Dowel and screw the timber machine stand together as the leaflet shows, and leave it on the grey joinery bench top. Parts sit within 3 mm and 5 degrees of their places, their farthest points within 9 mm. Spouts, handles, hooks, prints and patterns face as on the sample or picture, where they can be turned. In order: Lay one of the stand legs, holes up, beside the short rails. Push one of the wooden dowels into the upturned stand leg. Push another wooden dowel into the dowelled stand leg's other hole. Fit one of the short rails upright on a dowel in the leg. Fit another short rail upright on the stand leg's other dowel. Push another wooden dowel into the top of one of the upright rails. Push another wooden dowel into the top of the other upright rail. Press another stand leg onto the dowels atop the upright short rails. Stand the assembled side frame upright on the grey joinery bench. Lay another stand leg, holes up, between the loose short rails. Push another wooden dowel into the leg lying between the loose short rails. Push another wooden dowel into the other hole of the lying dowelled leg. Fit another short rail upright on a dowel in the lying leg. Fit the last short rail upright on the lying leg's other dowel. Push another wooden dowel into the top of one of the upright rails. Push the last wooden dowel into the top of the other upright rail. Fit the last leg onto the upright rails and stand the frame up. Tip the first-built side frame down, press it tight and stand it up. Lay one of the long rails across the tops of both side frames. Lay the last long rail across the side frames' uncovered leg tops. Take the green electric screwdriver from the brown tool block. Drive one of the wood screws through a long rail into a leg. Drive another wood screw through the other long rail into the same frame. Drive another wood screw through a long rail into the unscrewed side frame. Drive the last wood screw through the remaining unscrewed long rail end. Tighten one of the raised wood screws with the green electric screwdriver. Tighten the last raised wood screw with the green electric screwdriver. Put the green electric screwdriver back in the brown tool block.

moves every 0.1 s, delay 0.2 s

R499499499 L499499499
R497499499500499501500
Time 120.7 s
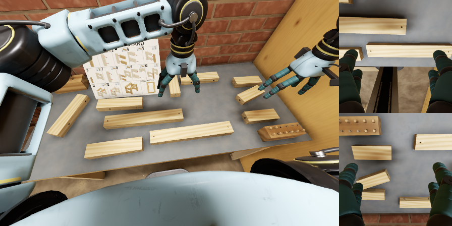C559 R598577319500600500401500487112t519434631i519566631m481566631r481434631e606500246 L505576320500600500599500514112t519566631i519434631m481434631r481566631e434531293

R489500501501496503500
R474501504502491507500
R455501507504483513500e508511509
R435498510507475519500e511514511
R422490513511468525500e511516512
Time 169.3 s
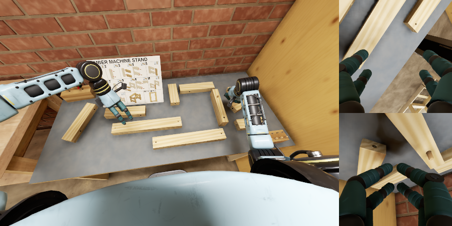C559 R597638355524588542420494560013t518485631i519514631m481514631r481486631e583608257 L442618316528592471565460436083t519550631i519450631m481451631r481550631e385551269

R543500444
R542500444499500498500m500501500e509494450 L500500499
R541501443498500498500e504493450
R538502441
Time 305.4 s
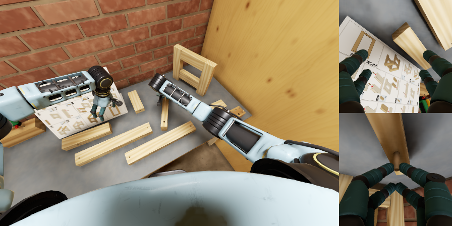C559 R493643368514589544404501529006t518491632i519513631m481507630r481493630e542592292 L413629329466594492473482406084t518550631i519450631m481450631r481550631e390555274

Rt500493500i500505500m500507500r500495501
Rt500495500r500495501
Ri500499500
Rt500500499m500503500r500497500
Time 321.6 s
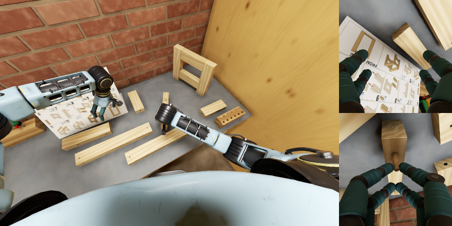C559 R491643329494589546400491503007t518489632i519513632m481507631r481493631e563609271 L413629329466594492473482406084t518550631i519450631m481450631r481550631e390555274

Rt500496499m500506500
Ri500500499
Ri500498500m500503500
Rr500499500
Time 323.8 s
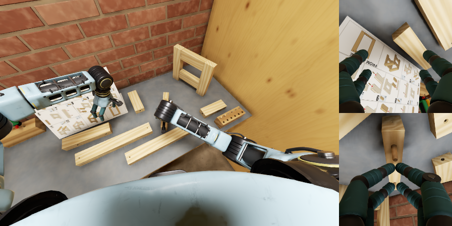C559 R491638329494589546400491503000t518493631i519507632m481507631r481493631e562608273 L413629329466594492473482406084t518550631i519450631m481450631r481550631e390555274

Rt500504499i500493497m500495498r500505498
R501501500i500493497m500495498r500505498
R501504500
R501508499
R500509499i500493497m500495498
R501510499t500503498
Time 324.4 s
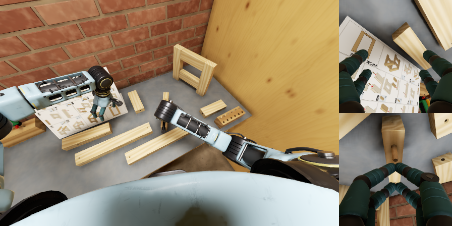C559 R491639329494589546400491503000t518494631i519506631m481507631r481494631e562608272 L413629329466594492473482406084t518550631i519450631m481450631r481550631e390555274

R501510499
R501511499t500510494i500483491m500484492r500515492
R501512499t501518490i500473483m500474484r500526484
R501513499t501521488i500469479m500470480r500530480
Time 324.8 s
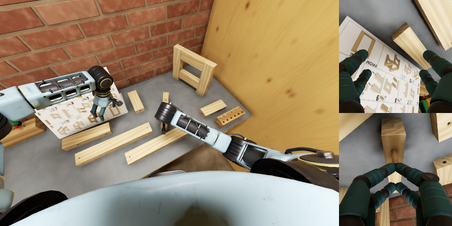C559 R491642329494588546400491503000t518494631i519506631m481506631r481494631e562609272 L413629329466594492473482405084t518550631i519450631m481450631r481550631e390555274

R502514499
R502515499
R502515499r500528481
R501515499
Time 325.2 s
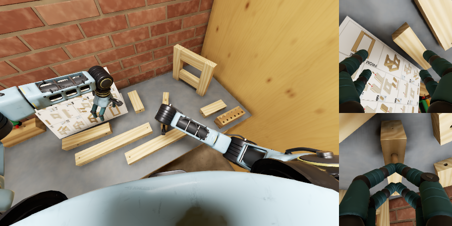C559 R490645329493588546400491503000t518495630i519505631m481505631r481495630e562609271 L413629330466594492473482405084t518550631i519450631m481450631r481550631e390555275

R501516500
hold
hold
hold
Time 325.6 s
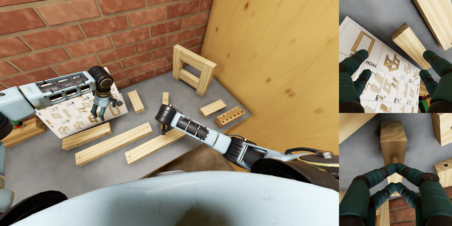C559 R490645330493588546401490503000t518495630i519505630m481505631r481495630e562609272 L413629330466594492473482405084t518550631i519450631m481450631r481550631e390555276

R501503499t501529480i500458463m500460464r500540464
R502492500t501537468i500452443m500453444r500546444
R506484502500502499500t501537467i500452441m500453442r500547442
R513477504501505500500t500535470i500453446m500454447r500545447
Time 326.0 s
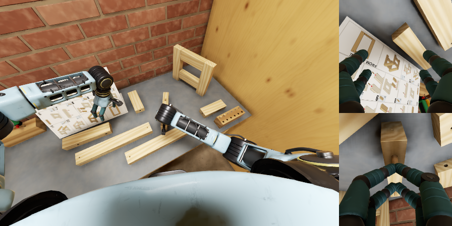C559 R491645329494589545400491503000t518496630i519504630m481505630r481496630e562609272 L413629330466594492473482406084t518550631i519450631m481450631r481550631e390555275

R527480508500511500500t500520485i500464469m500466469r500534470
R541488513499517499500t500488501i500496495m500499496r500501496
R551496520499521499500t500458503i500539502m500541502r500459502
R555502523499522498500t500457502i500546501m500544501r500455501
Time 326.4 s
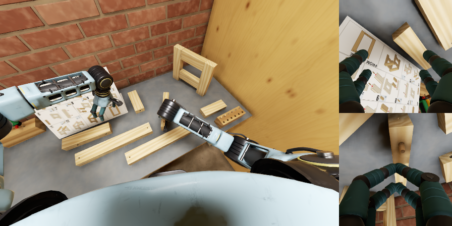C559 R498638332499589545401491514000t518493629i519504629m481505630r481495630e565608272 L413629329466594492473482405084t518550631i519450631m481450631r481550631e390555274

R556505524498523498500i500542502m500539501
R556507523498523498500
R556509523498524499500i500509499r500492499
R556510522499523499500
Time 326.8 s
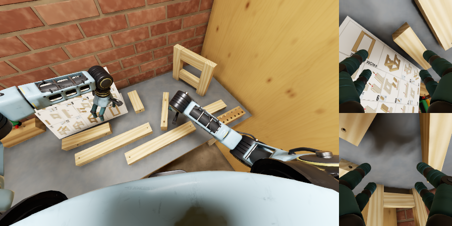C559 R518640340512590542409494540078t518451631i519546632m481546632r481453631e570607271 L413629329466594492473482406084t518550631i519450631m481450631r481550631e390555274

R557511522499523498500
R557511521499523498500
R557512520499523498500
R557513518499523498500
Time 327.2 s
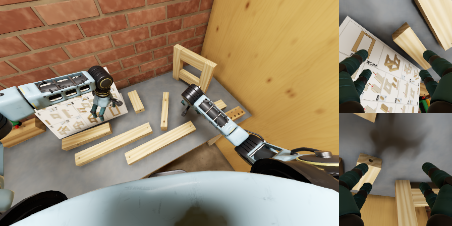C559 R538643348524591535423496564082t518451631i519549631m481549631r481451631e574606272 L413629329466594492473482406084t518550631i519450631m481450631r481550631e390555274

R557515516498523498500
R554517513498522499500
R545518508499518499500
R534517503500514499500
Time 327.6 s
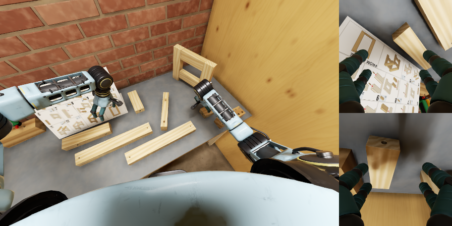C559 R558649354534591524444499583083t518450631i519549631m481549631r481451631e576604274 L413629329466594492473482406084t518550631i519450631m481450631r481550631e390555274

R519511500
R509505499
R502501499
hold
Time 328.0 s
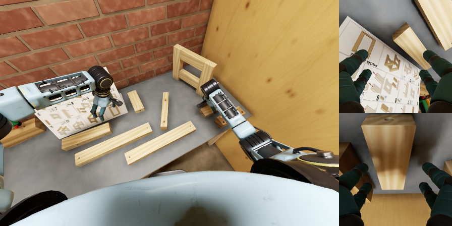C559 R567653355537591519455500589083t518450631i519549631m481549631r481451631e577604274 L413629329466594492473482406084t518550631i519450631m481450631r481550631e390555274

hold
hold
hold
R499499499
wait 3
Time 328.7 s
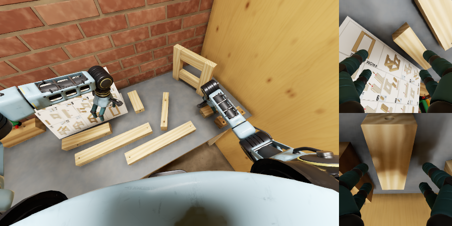C559 R567653355538591520455500589083t518450631i519549631m481549631r481451631e577604274 L413629329466594492473482406084t518550631i519450631m481450631r481550631e390555274

R500506499500501500500
R500513498
R500518498499501500500
R500519498t500506500i500495500m500494500r500506500
R500519499t500512500i500488500m500488500r500512500
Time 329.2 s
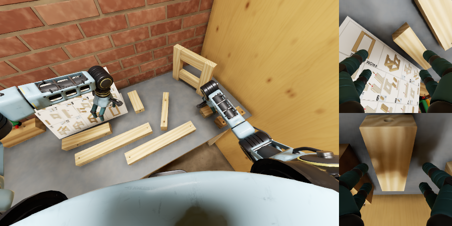C559 R567656355538591519456500590083t518450631i519549631m481549631r481451631e576604274 L413629329466594492473482406084t518550631i519450631m481450631r481550631e390555274

R501517499t500512500m500488500r500512500
R501512499t500499500i500489500m500489500r500511500
Rt500515498i500476496m500476496r500525496
Rt500533490i500452481m500452481r500549481
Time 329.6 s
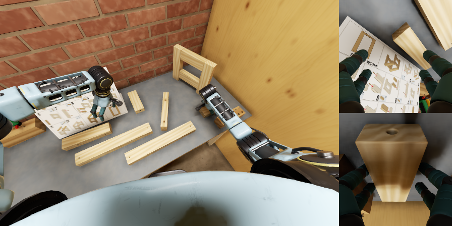C559 R567663355538591518456501590062t518461631i519540631m481539631r481460631e574605274 L413629329466594492473482406084t518550631i519450631m481450631r481550631e390555274

Rt500547480i500439462m500439461r500563461
Rt500541484i500442467m500442466r500560466
Rt500535488i500447474m500447473r500554473
Rt500530491i500453480m500453480r500548480
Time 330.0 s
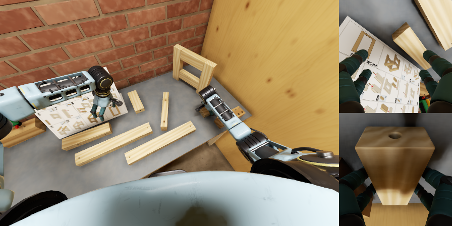C559 R567664355538591518456500590055t518464630i519536631m481535631r481464631e574605274 L413629329466594492473482406084t518550631i519450631m481450631r481550631e390555274

Rt500527493i500458484m500458484r500544484
Rt500524495i500461487m500461487r500540487
Rt500523495i500463488m500463488r500538488
Rt500522496i500465489m500465489r500537489
R500498499t500521496i500466490r500536490
R500489499500500501500i500465490
R498479500499500503500
R492469501498500510500t500522496i500464489m500464489r500537489
R485465501497500516500
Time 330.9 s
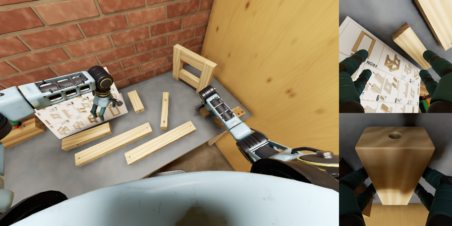C559 R567662355537591518456500590056t518463630i519536631m481535631r481463631e575605274 L413629329466594491473481406084t518550631i519450631m481450631r481550631e390555274

R477464502496500521500
R472467503495500522500
R468470504495500523500
R466473504495501523500
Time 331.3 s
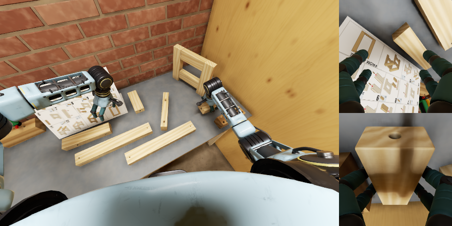C559 R561651355519597515456495590056t518463630i519536631m481535631r481463631e575603276 L413629329466594492473482406084t518550631i519450631m481450631r481550631e390555274

R464475504495502523500
R464476504495502523500t500523495m500463488r500538488
R464477505495503523500
R464477505495503523500
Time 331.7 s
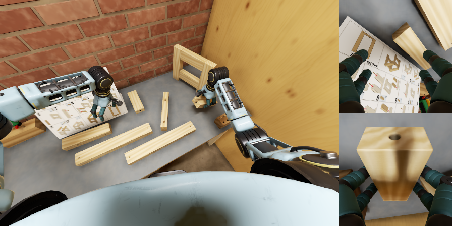C559 R550643357496599509459490591056t518463630i519536631m481536631r481463631e572603278 L413629329466594492473482406084t518550631i519450631m481450631r481550631e390555274

R464478505495504522500
R464478506494505522500
R463479506494505522500
R463479505494505522500
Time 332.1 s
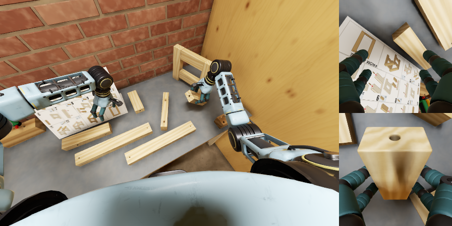C559 R535634359466594503467485593056t518463630i519536631m481536631r481463631e564601284 L413629329466594492473482406084t518550631i519450631m481450631r481550631e390555274

R463479505494506522500
R463480505494507521500
R463480505493508521500
R463481505493508521500
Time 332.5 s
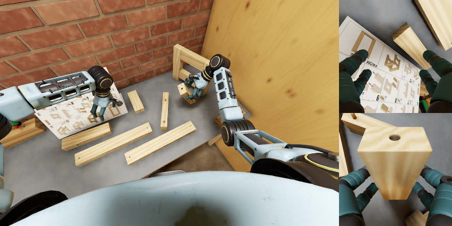C559 R523628361445584499476485596056t518463630i519536631m481536631r481463631e559599286 L413629329466594492473482406084t518550631i519450631m481450631r481550631e390555274

R462482504493508521500
R461484504493508520500
R461488504492508520500
R462493503492508519500
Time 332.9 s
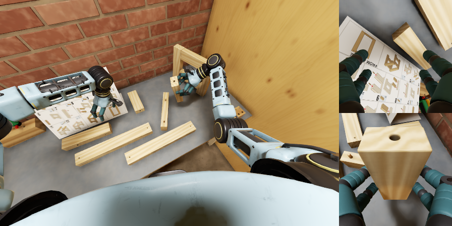C559 R507620363424564499490490599056t518463630i519536631m481536631r481463631e550598288 L413629329466594492473482406084t518550631i519450631m481450631r481550631e390555274

R470503502493508516500
R481511500495506512500
R491511499497504508500
hold
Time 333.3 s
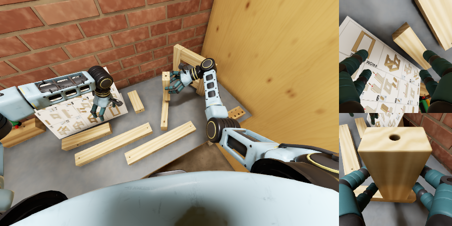C559 R495618365412548501500498600056t518463630i519536631m481536631r481463631e545597287 L413629329466594492473482406084t518550631i519450631m481450631r481550631e390555274

hold
hold
hold
hold
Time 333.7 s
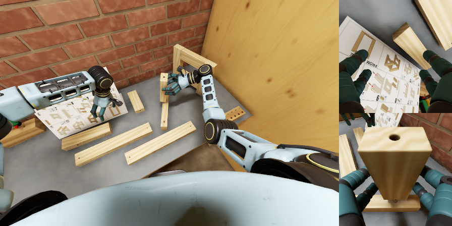C559 R493621365409542503503501600056t518463630i519536631m481536631r481463631e544598286 L413629329466594492473482406084t518550631i519450631m481450631r481550631e390555274

hold
R502499499
hold
hold
R501498498
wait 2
R504497498501500496500
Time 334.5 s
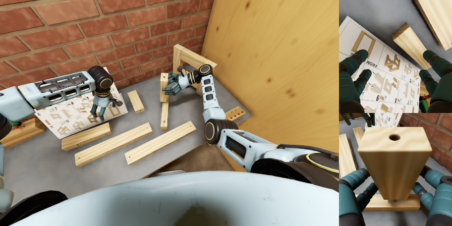C559 R493621365409542503503501600056t518463630i519536631m481536631r481463631e544598286 L413629329466594492473482406084t518550631i519450631m481450631r481550631e390555274

R506496497501500493500
R506496497501500493500
hold
hold
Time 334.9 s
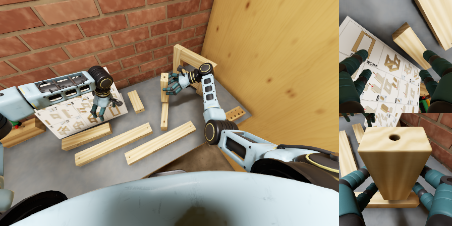C559 R494621364412547503503500600056t518463630i519536631m481536631r481463631e544598286 L413629329466594492473482406084t518550631i519450631m481450631r481550631e390555274

hold
R500502499
R500505499
R500506499
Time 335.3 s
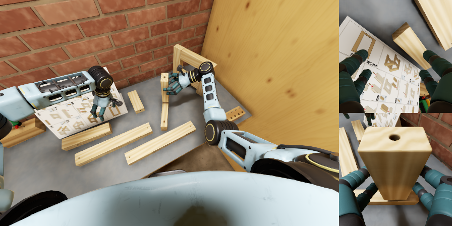C559 R495621364413549503503499600056t518463630i519536631m481536631r481463631e544598286 L413629329466594492473482406084t518550631i519450631m481450631r481550631e390555274

R501505499
R501504499
R501504499
hold
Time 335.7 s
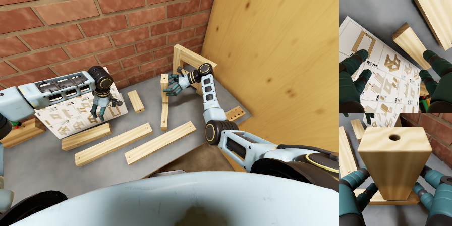C559 R494623364413549503503499600056t518463630i519536631m481536631r481463631e545599286 L413629329466594492473482406084t518550631i519450631m481450631r481550631e390555274

hold
hold
R500504498
R500507498
R501510498
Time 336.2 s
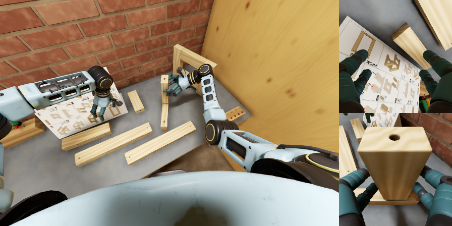C559 R495624365413549503503499600056t518463630i519536631m481536631r481463631e545599286 L413629329466594492473482406084t518550631i519450631m481450631r481550631e390555274

R501511499
R501512499
R501512499
Rt500522496m500464488r500537489
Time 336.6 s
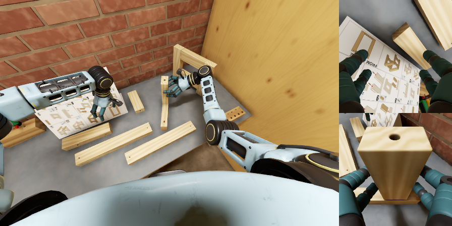C559 R494626365413548503503499600056t518463630i519536631m481536631r481463631e545598286 L413629329466594492473482405084t518550631i519450631m481450631r481550631e390555274

hold
hold
R500503499t500517498i500472494m500472493r500529494
R500500499t500506500i500490499m500490499r500510499
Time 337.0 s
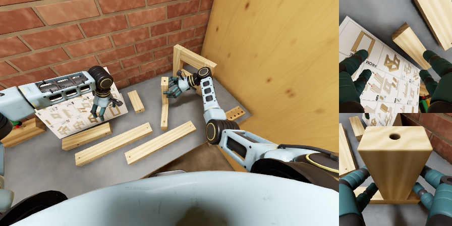C559 R495628365412548504503499600056t519463630i519536631m481536631r481463631e545598287 L413629330466594492473482405084t518550631i519450631m481450631r481550631e390555275

Rt500499500i500501500m500501500r500499500
Rt500497500i500503500m500503500r500497500
Rt500496500i500505500m500505500r500496500
Rt500493500i500509500m500509500r500493500
Ri500507500m500507500
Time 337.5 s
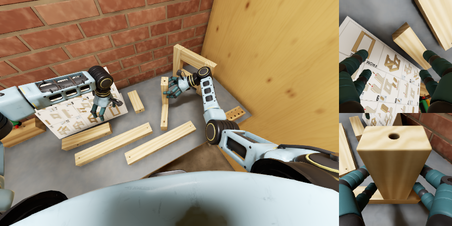C559 R494628365413549503503499600062t519460631i519538631m481538631r481460631e545598286 L413629329466594492473482406084t518550631i519450631m481450631r481550631e390555274

Rt500497500i500504500r500497500
Rm500501500
hold
hold
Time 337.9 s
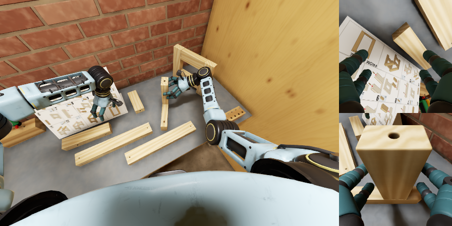C559 R494628365413549503503499600074t519455631i519545631m481545631r481455631e545599286 L413629329466594492473482406084t518550631i519450631m481450631r481550631e390555274

hold
R512492498 L505496504501501500500
R525486497501500500500 L511495509502503500500
R537481497503500498500 L521498519504509500500
R543481496505498496500 L531505527506514500500
R544489494510495492500 L538510533507518500500
R543500492513493488500t500507501i500494500m500494500r500506500 L540513536507520500500
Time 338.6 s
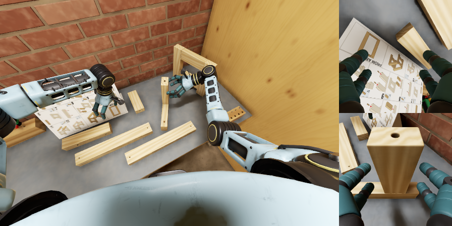C559 R503623364413550505504497600074t519455631i519545631m481545631r481455631e549600285 L418628334466594496467484407084t518550631i519450631m481450631r481550631e394555278

R539513489515491486500t500513501i500488500m500488500r500512500 L540515536507522500500
R535521488515490485500t500513500m500488500r500512500 L539516536507523500500
R531527487514489485500t500512500i500488500m500488500r500512500 L538517535507523500500
R529529486513488484500t500512500i500488500m500488500r500512500 L536518535507522500500
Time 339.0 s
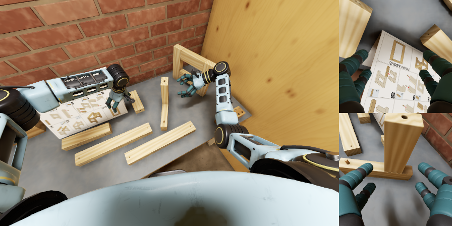C559 R517624362421560506494482598059t519463632i519538631m481538631r481462631e557603281 L431633347466594511446491416084t518550631i519450631m481450631r481550631e404559284

R527530486512487484500t500512500i500488500m500488500r500512500e514506489 L532521534506522500500
R526530485511487484500t500511500i500487500m500488500r500512500 L527524533506522499500
R523527485508488486500t500506500i500494500m500494500r500505500 L516528527505522499500
R519523487506490488500t500503500i500494500m500494500r500505500 L504530521505520499500
